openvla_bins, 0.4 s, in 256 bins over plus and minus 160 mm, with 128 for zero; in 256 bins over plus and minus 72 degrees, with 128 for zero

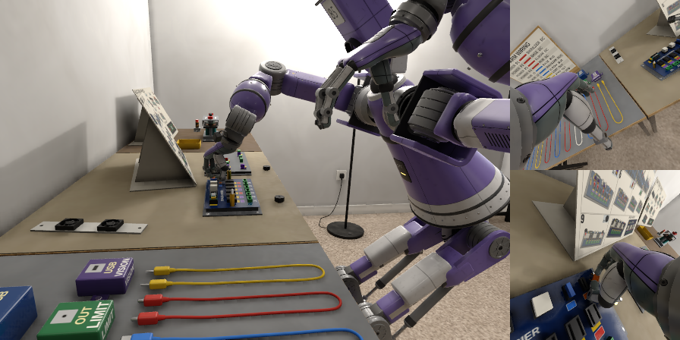R -123 34 1031, -1 96 26, -69 -20 70, 5, tips 18 32 106, 18 61 108, 6 44 67, -10 42 59. L 160 -79 517, -1 97 26, 99 -2 11, 96, tips 15 12 123, 21 -106 124, 4 -106 125, -13 -107 122. Base. Camera 317, 1 -96 -26

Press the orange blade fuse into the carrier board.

128 124 127 128 128 128 2 128 128 128 128 128 128 128 129 127 128 128 128 128 128 128 128 128 128 255 128 128 128 128 128 128 128 128 128 128 128 128 128 128 128
